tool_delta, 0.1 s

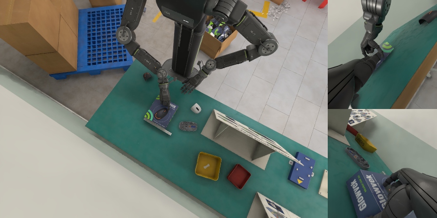R 18 958 333, 5 93 -37, 11 -37 -92, 49, tips 17 -3 104, 13 81 105, 6 36 63, -9 34 56, -18 33 51. L 166 979 465, -26 94 -22, 73 34 59, 24, tips 47 -87 62, 23 -121 81, 4 -127 89, -15 -124 80, -33 -103 72. Base. Camera 1776, -1 95 30, 100 1 0

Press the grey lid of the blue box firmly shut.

R497502504499499500485t495507500i501498500m500500500r500500500l500500500 L500499501500500500502t518520512i496510510m499524515r500512511l500502502 B500500500
